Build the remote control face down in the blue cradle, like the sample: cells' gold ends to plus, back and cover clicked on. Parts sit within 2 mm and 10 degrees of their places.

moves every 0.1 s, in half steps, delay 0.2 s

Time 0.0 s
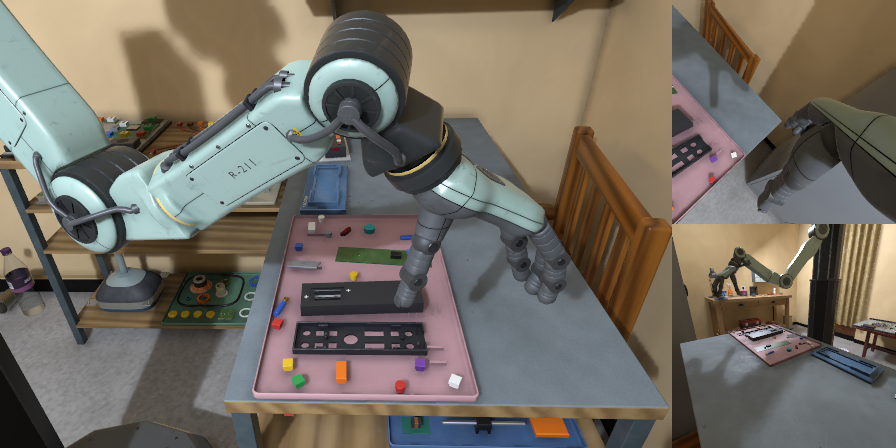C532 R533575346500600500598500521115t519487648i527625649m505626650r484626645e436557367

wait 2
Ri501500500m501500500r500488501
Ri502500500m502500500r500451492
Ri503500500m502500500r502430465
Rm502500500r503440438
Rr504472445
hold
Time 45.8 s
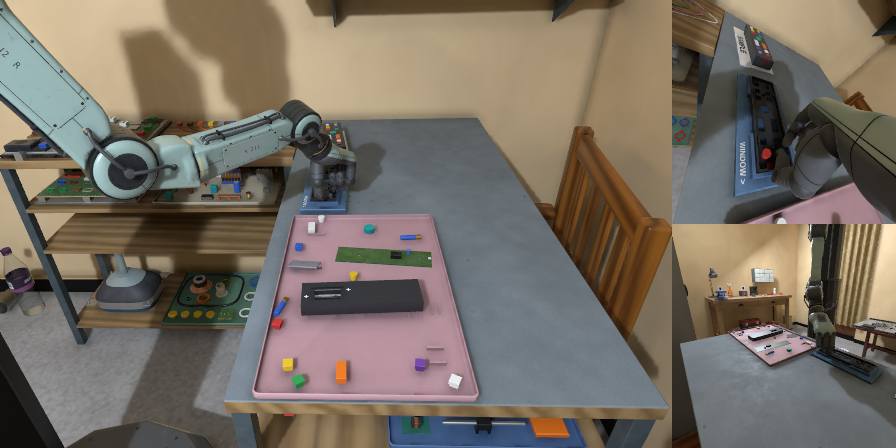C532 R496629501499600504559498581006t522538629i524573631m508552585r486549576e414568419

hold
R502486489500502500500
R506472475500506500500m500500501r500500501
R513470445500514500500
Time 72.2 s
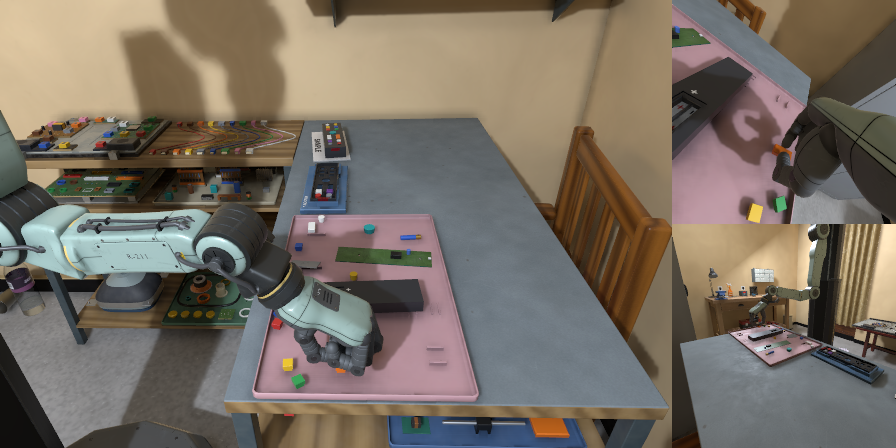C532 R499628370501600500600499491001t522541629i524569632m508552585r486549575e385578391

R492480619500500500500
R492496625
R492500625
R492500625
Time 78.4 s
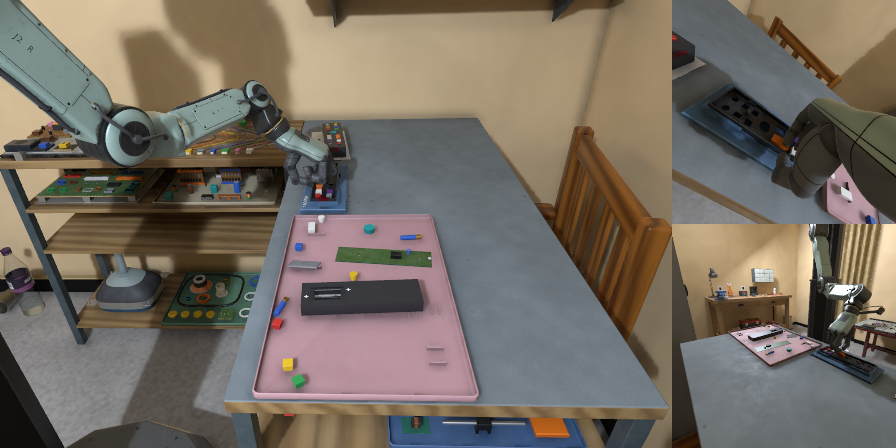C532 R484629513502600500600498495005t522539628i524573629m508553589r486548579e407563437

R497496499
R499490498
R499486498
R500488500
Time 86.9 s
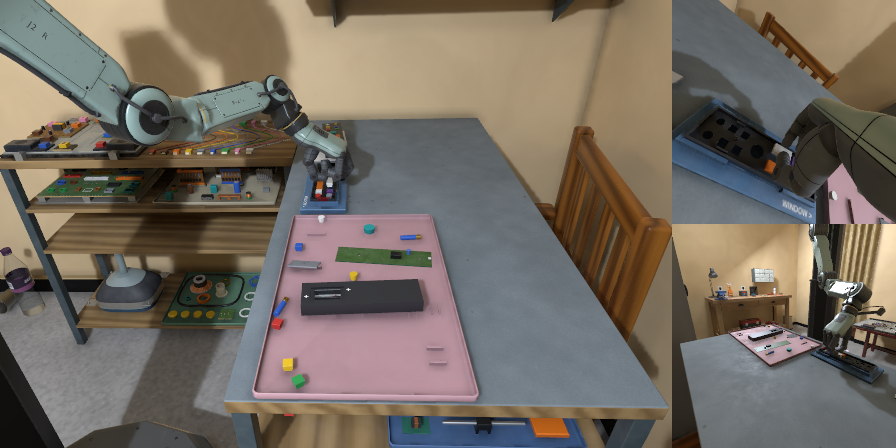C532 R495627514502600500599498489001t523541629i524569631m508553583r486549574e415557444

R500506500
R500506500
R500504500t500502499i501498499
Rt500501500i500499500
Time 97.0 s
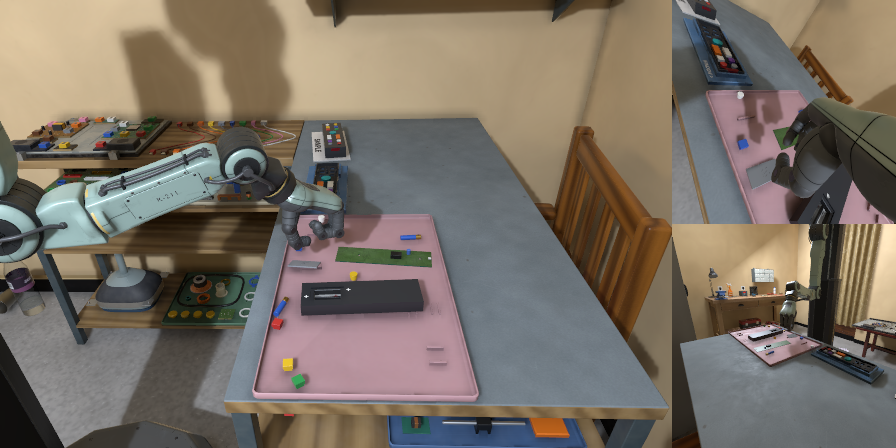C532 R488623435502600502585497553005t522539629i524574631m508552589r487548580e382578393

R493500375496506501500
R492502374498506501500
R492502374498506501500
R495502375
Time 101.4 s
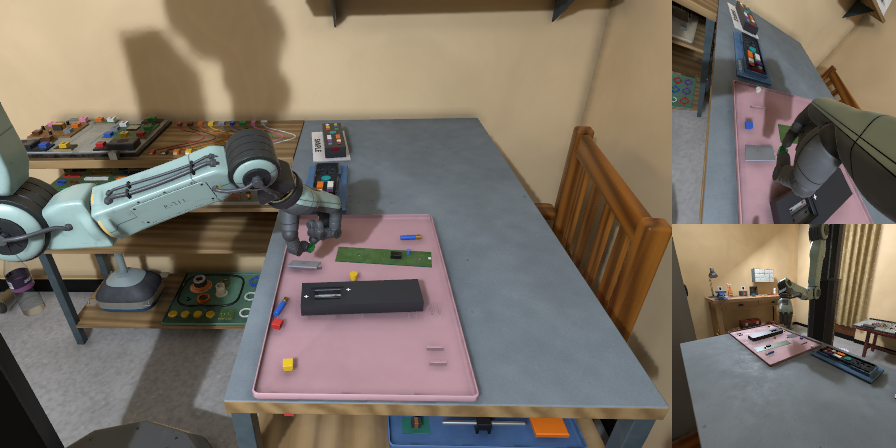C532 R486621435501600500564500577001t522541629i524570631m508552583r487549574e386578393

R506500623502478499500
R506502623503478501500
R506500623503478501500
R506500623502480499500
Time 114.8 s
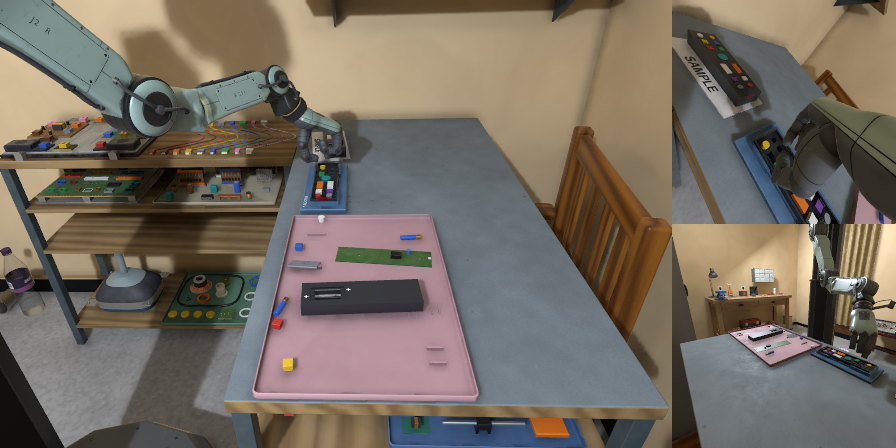C532 R490621534502600501590497543006t522538629i524574631m508553587r486548578e416554447

R490480421501488502500r500500501
R489486406500486500500
R486492393498484501500
R487498384499482503500
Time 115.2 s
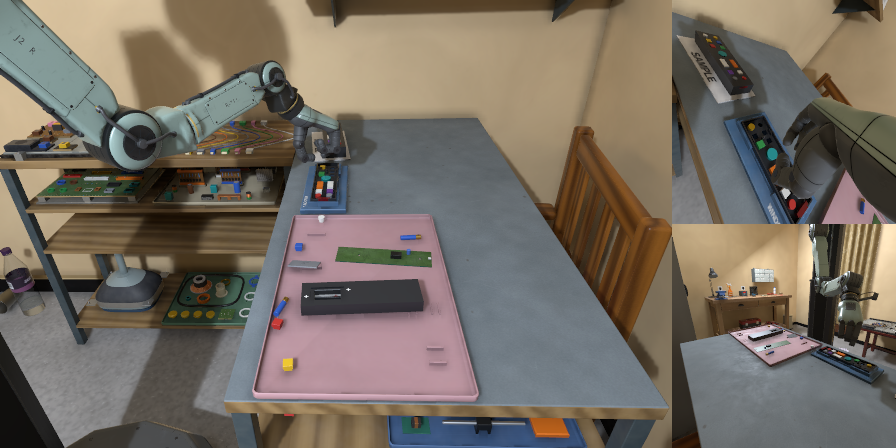C532 R488615520502600501586498550006t522538629i524574631m508552589r486548579e411564434

R486502380499482503500
R486504380498482501500
R486504378500480500500
R486502378500480500500
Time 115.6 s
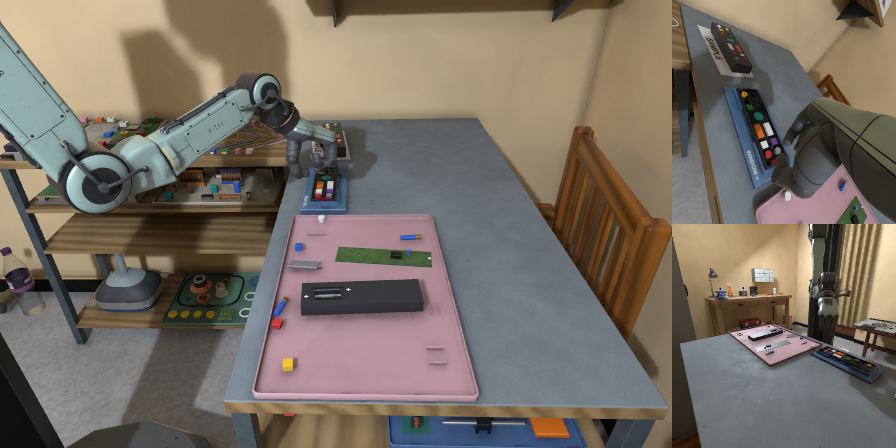C532 R485615494502600501579498561006t522538629i524574631m508552589r486548579e403573415

R486502378498482501500
R486502380499482503500
R486502380499482503500
R486502378498482501500
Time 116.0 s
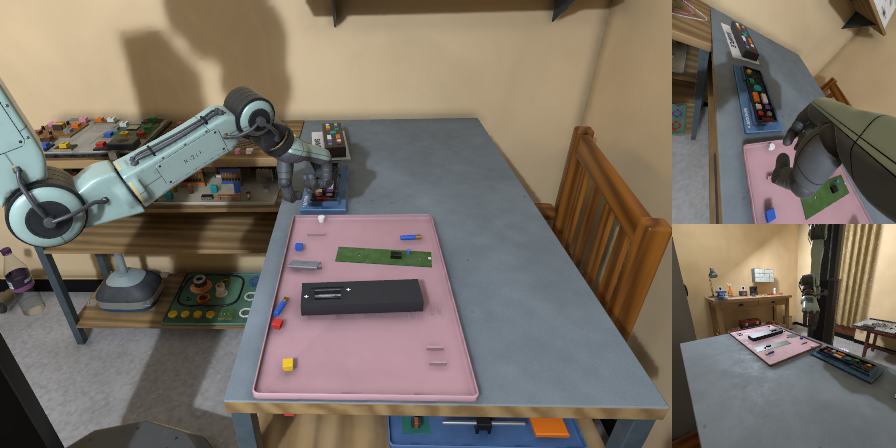C532 R482615468502600502569497572006t522538629i524574631m508552589r486548579e392577400

R486502378498482501500
R486502380498482501500
R487502382496482501500
R487502384497482503500
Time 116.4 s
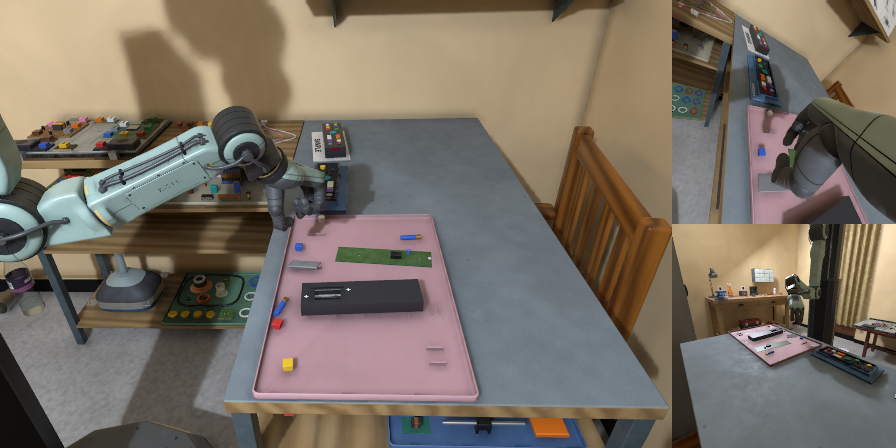C532 R479615441502600503558497581006t522538629i524574631m508552589r486548579e383578394

R489502381499482503500
R488502379498482501500
R488502386496482501500
R488502396497484503500
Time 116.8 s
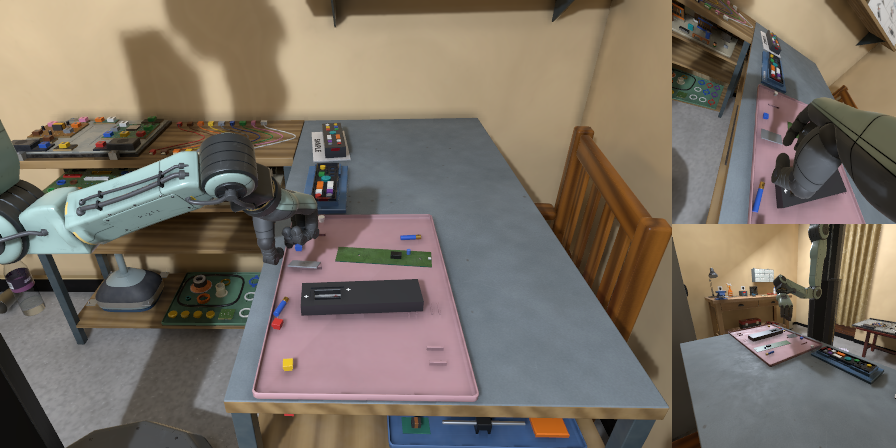C532 R476615416502600503546497588006t522538629i524574631m508552589r486548579e382578392

R490502423497488503500
R496500453
R499500479499496503500
hold
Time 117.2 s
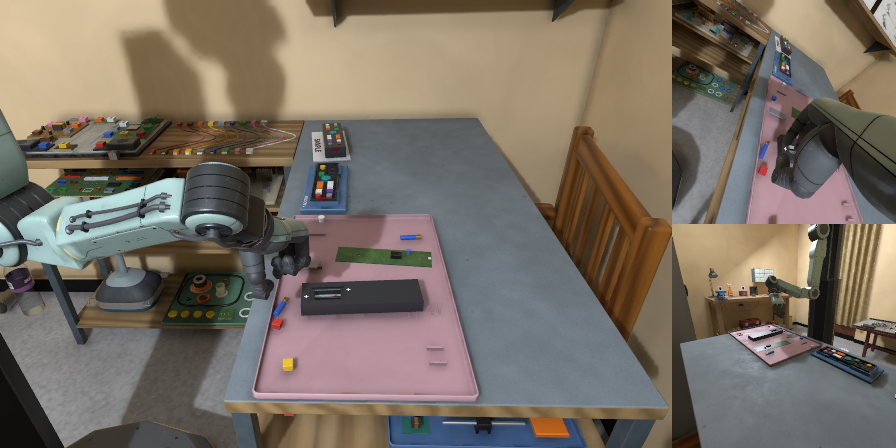C532 R473615396501600502537497593006t522538629i524574631m508552589r486548579e386578390

R499502498498500501500
hold
hold
R503510501e502510499
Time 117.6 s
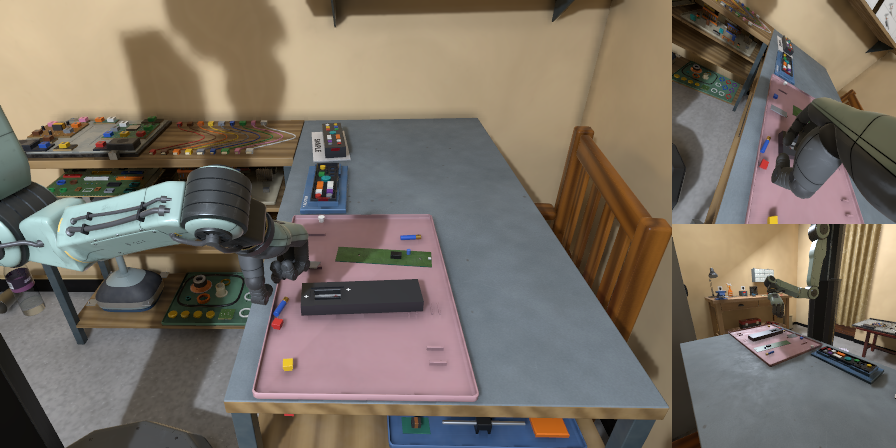C532 R473615394501600502536498593006t522538629i524574631m508552589r486548579e387578390

R503526501e502526499
R500540500e500538500
R500544500e498542501
R500542500e500542500
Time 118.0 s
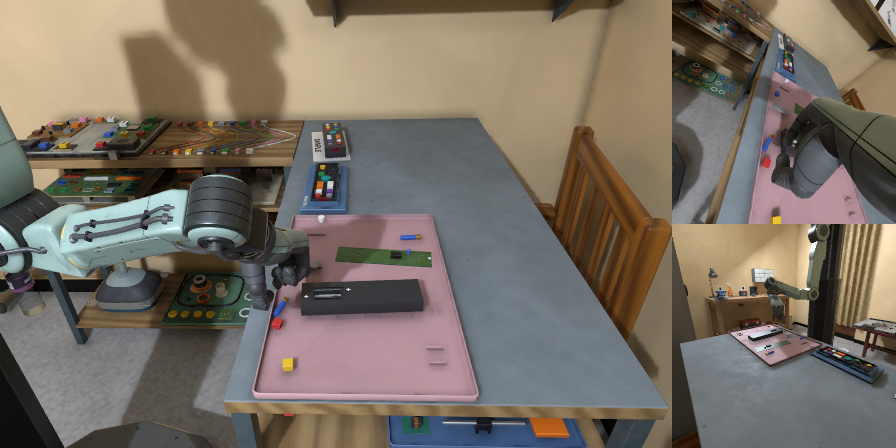C532 R473619395501600501536498593006t522538629i524574631m508552589r486548579e387580390

R500532500e502540499
R500516500e502524499
hold
hold
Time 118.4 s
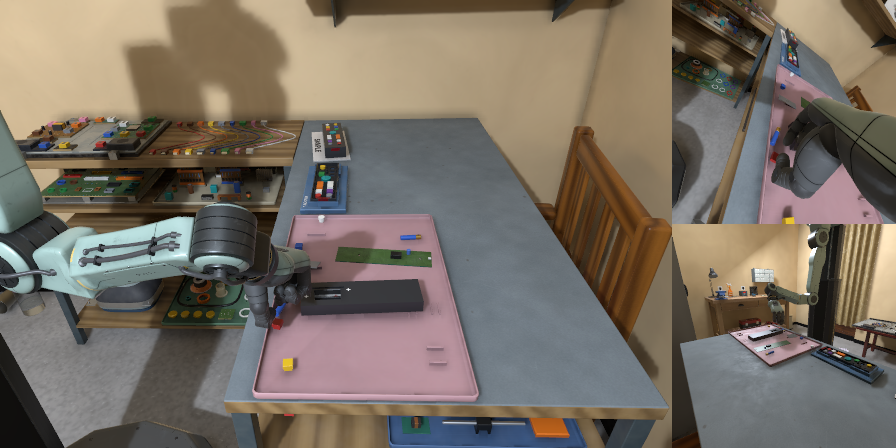C532 R473627395501600501536498593006t522538629i524574631m508552589r486548579e387590390

hold
hold
R500506500500502500500
R501512497500504500500
R501518497
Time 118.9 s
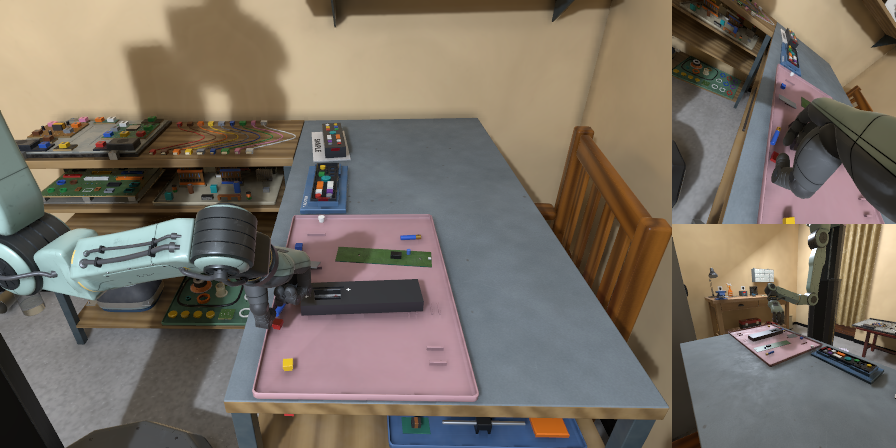C532 R473627395501600501536498593006t522538629i524574631m508552589r486548579e388590390

R500522500
R500518500
R500514500
R500510500
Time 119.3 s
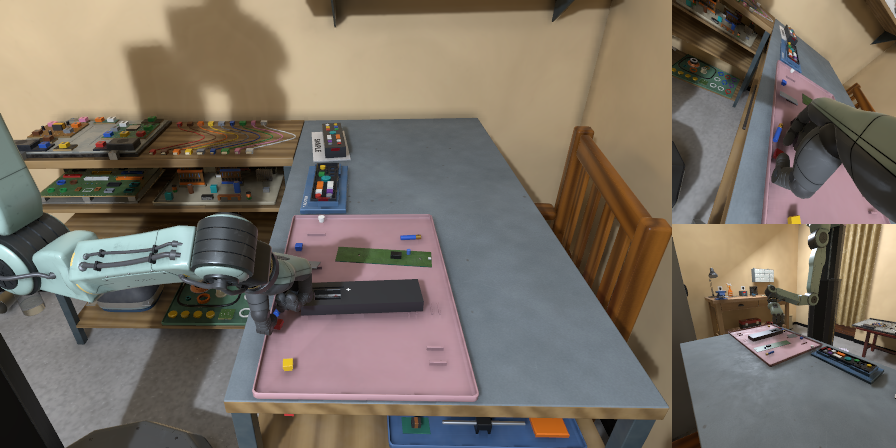C532 R474631394501600502538498593006t522538629i524574631m508552589r486548579e387590390

R500506500t500501500i500498500
Rt500505500i501495500
R500502500i501495500
Ri501494500
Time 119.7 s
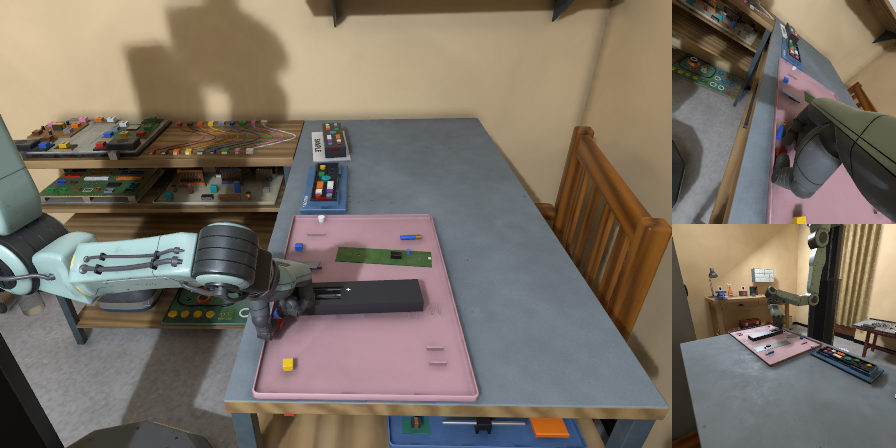C532 R474633394501600502538498593006t522538629i524574631m508552589r486548579e386590390

Rt500498500i500499500
Rt500501499i500497498m500500499r500500499
R500500500t501501498i500498498m500500496r500500497
R500492500t501503499i501497499r501500496
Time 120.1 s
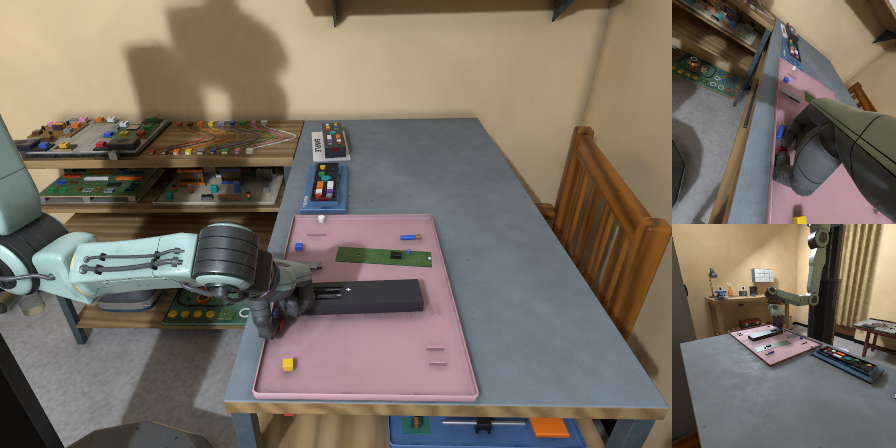C532 R474633394501600501538498593001t522541629i524570632m508552589r486548579e386590390

R500482500m500500496
R501472504i500498499m500500497r500501497
R501464510
R505456532500498500500
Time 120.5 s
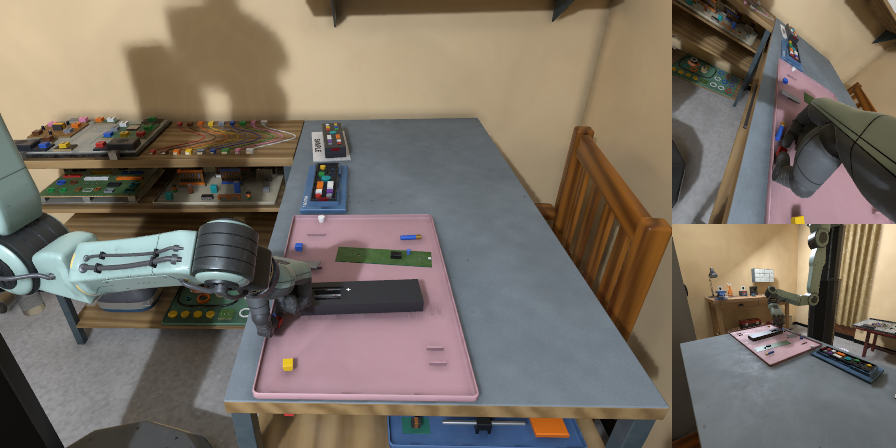C532 R474631394501600501538498593001t522540629i525569631m508553585r487548576e386590390

R511454557500496500500
R517468587501494502500
R519488610503494501500
R519498618502494499500
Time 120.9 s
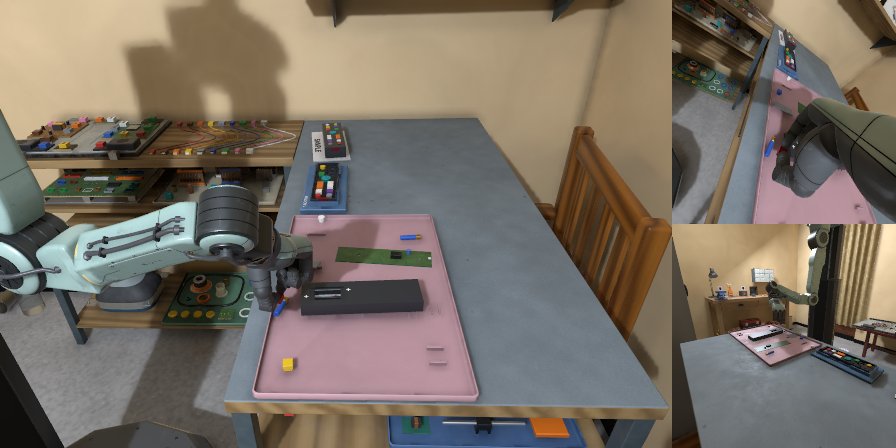C532 R475622401501600501537499593001t522541629i524569631m508553583r486549574e388590390

R520500620502494499500
R520500620502492499500
R520502620502492499500
R523500621504494499500
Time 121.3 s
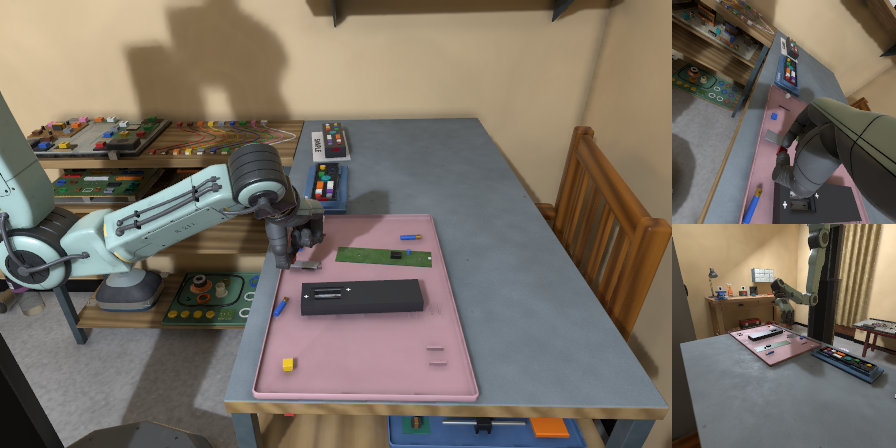C532 R479621426500600501532499595001t522541629i524569631m508553583r486549574e393590393

R523500621504494499500
R520500620502494499500
R520500620501494497500
R523500621503492497500
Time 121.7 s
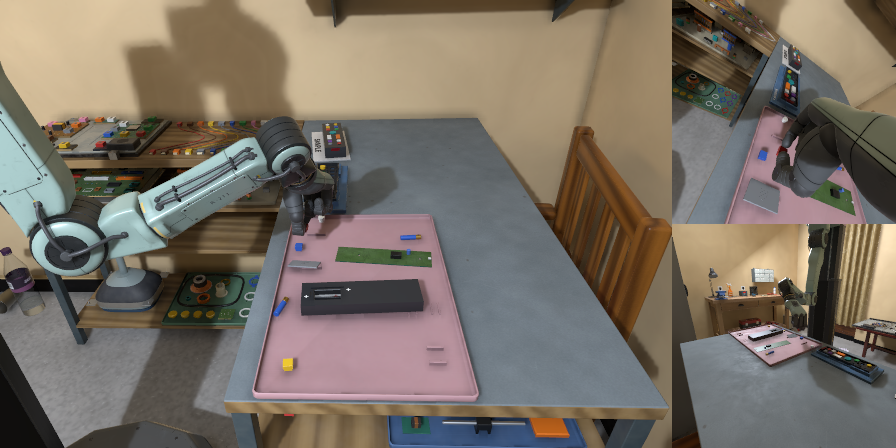C532 R484621453500600501527499596001t522541629i524569631m508553583r486549574e401588399

R522500619504492499500
R522500619502494499500
R522500619502494499500
R522500619504494499500
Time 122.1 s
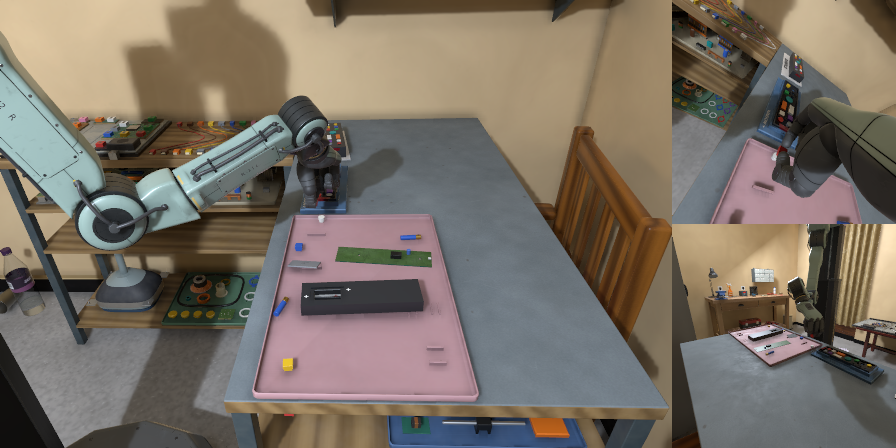C532 R488621480500600501521499598001t522541629i524569631m508553583r486549574e412584410

R522500619504494499500
R520500614501494497500
R520502607501494497500
R519510591502494499500
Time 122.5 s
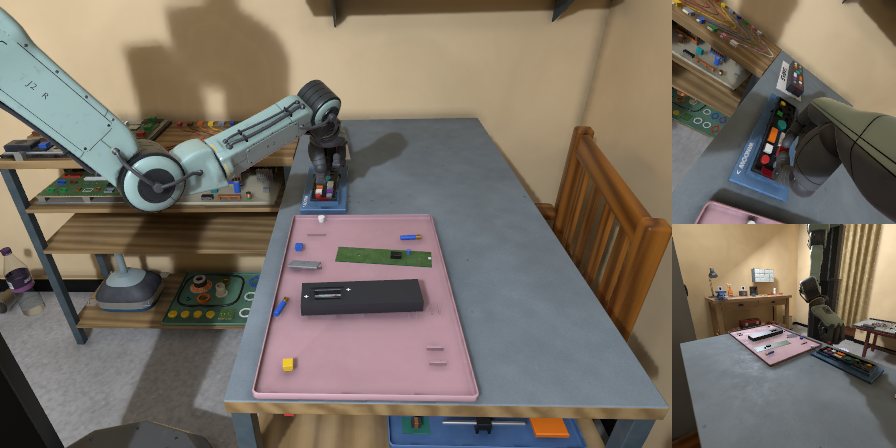C532 R492621506499600501516499599001t522541629i524569631m508553583r486549574e424575425

R515520573
R513526557503498497500
R508526535503498497500
R505522515
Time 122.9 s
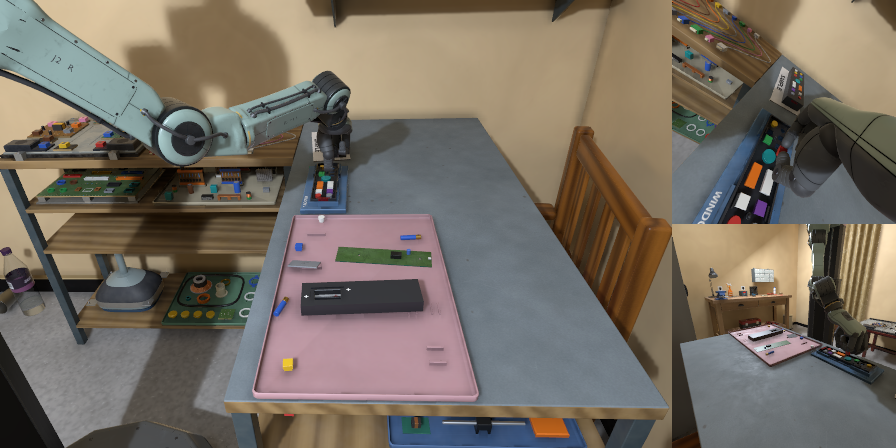C532 R496623527499600501512500599001t522541629i524569631m508553583r486549574e433562439

R503514503
hold
hold
R499500498500500500500
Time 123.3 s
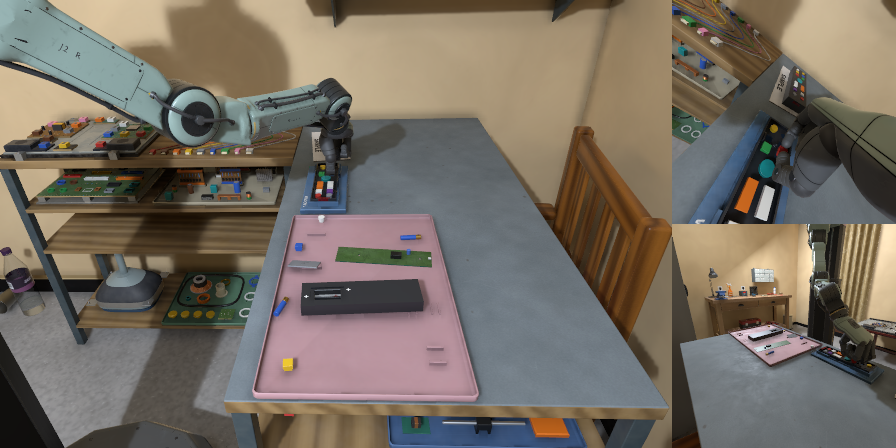C532 R497627532500600502511498599001t522541629i524569631m508553583r486549574e435557443

R500500500
hold
hold
R502500499499498503500
R502500499498496505500
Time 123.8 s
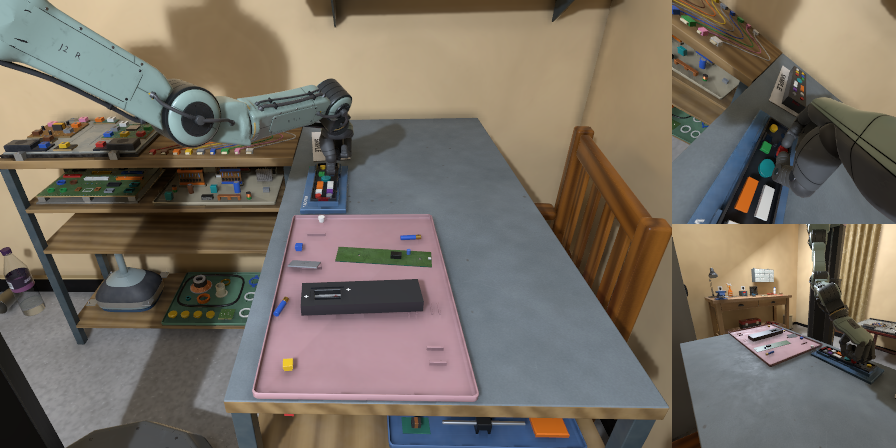C532 R497627532500600502511498599001t522541629i524569631m508553583r486549574e435557443

R502500499496496506500
R501504497496498506500
R502504499
R500506500
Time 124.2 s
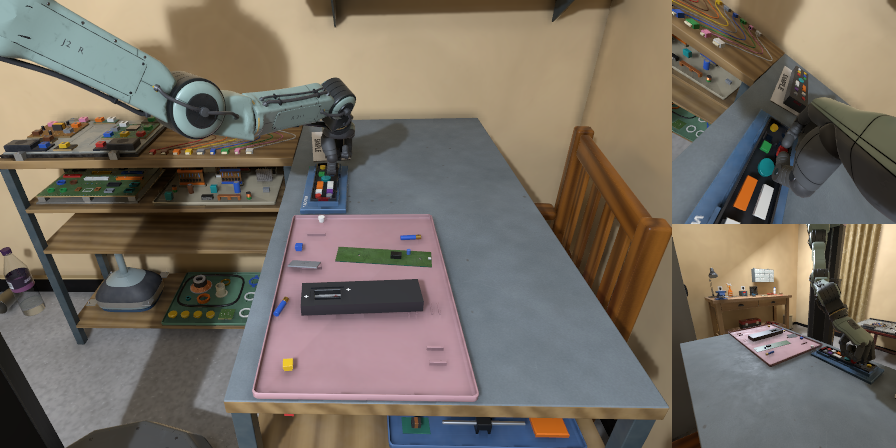C532 R497628532497600500509501600001t522541629i524569631m508553583r486549574e438554445

R500506500
Rt499502499m500500499
R500502500t500501500i500499500m500500499
Rt500499500i500501500m500500501
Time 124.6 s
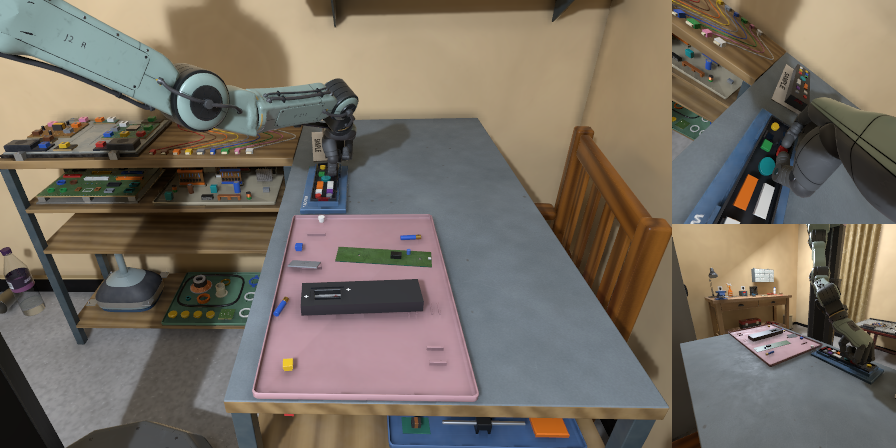C532 R497629532496600499509502600001t522541629i524569631m508553583r486549574e439552446

Rm500500501
Rt500498500i500502500
Rt500497500i499504500m500500502r500500502
Rt500499500m500500503r500499504
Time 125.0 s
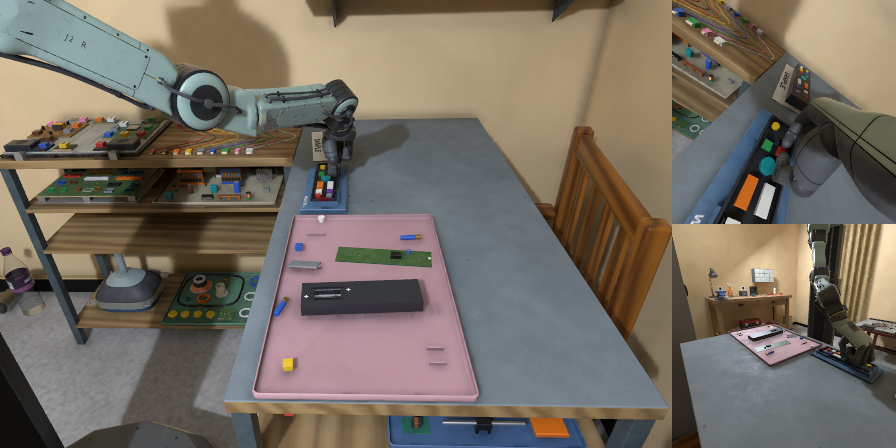C532 R497629532496600499509502600002t522540629i524570631m508553583r486549574e439552446

Rr500499505
Rm500500503
Rm500500503
Rr500500501
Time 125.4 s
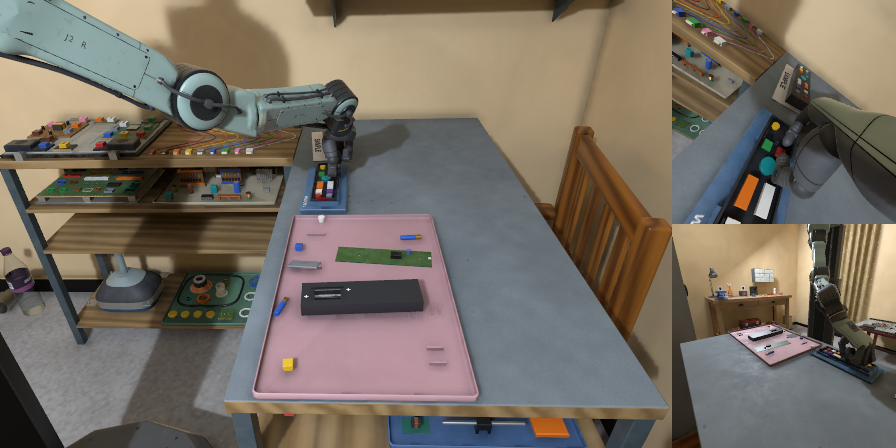C532 R497629532496600499509501600006t522538629i524574631m508553586r486548578e439552446

Rm500500502
hold
R499498498
R498484488
R496472476
